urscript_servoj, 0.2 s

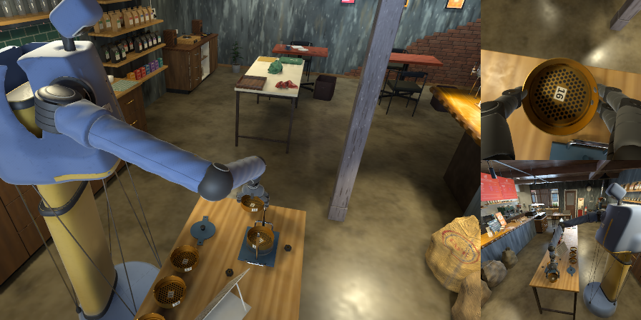R joints 73 24 -105 87 -46 -7 160, 781 51 83, 8 38 -92, 98 -21 0, 122, tips 0 -74 177, 15 70 179, -15 70 179. Torso joints 918. Base. Camera 585 -1206 1146, 8 84 -53, 100 -8 3
servoj([1.2814, 0.4233, -1.8297, 1.5129, -0.7979, -0.1192, 2.7878])
rq_move(51)
set_thumb([0.000, -0.074, 0.177])
set_index([0.015, 0.070, 0.179])
set_middle([-0.015, 0.070, 0.179])
set_torso([0.918])
set_base([0.000, 0.000, 0.0000])

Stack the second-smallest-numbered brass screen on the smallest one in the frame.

servoj([1.3405, 0.4441, -1.8065, 1.5814, -0.8671, -0.1220, 2.8717])
rq_move(76)
set_thumb([0.000, -0.049, 0.179])
set_index([0.015, 0.050, 0.180])
set_middle([-0.015, 0.051, 0.180])
set_base([0.000, 0.000, -0.0001])
